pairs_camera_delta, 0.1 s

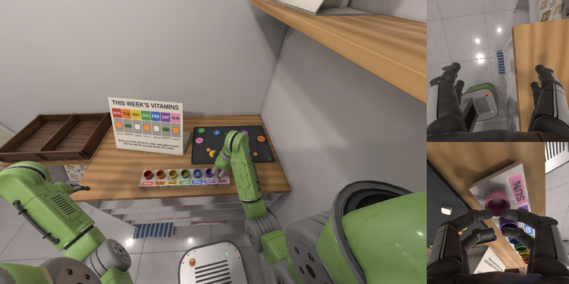R 20 140 724, -26 55 79, -35 71 -61, 13, tips 18 -14 130, 18 14 131, -18 14 131, -18 -14 131. L -560 249 553, -28 60 75, 10 -75 65, 126, tips 18 74 147, 18 -74 147, -18 -74 147, -18 74 147. Base. Camera 695, 0 -65 -76

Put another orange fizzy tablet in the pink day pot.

R: position x=-2 y=-12 z=-7 grip=+7 thumb thumb_x=+0 thumb_y=-5 thumb_z=+0 index index_x=+0 index_y=+5 index_z=+0 middle middle_x=+0 middle_y=+5 middle_z=+0 ring ring_x=+0 ring_y=-6 ring_z=+0 | L: position x=+0 y=+0 z=+0 rotation rx=+0.1 ry=+0.0 rz=+0.0 | base forward=+0 left=+0 turn_left=+0.0
